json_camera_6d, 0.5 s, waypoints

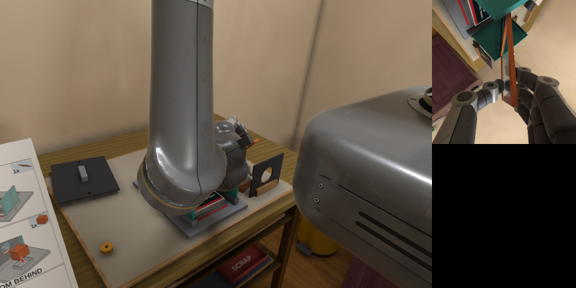R 40 15 617, 29 -6 96, -47 -88 9, 0, tips 0 -10 176, 30 10 178, 0 10 178, -30 12 178. Base. Camera 504, 7 -89 -45
{"arm": {"position": [0.040, 0.015, 0.617], "rotation": [-0.834, 0.475, 0.281, -0.470, -0.878, 0.091], "gripper": 0.000, "thumb": [0.000, -0.010, 0.176], "index": [0.030, 0.010, 0.178], "middle": [0.000, 0.010, 0.178], "ring": [-0.030, 0.012, 0.178]}, "base": [0.000, 0.000, 0.000]}

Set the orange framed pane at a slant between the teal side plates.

{"arm": {"position": [0.040, 0.020, 0.627], "rotation": [-0.847, 0.472, 0.244, -0.465, -0.881, 0.090], "gripper": 0.000, "thumb": [0.000, 0.007, 0.167], "index": [0.030, 0.001, 0.174], "middle": [0.000, 0.003, 0.175], "ring": [-0.030, 0.002, 0.174]}, "base": [0.000, 0.000, 0.000]}
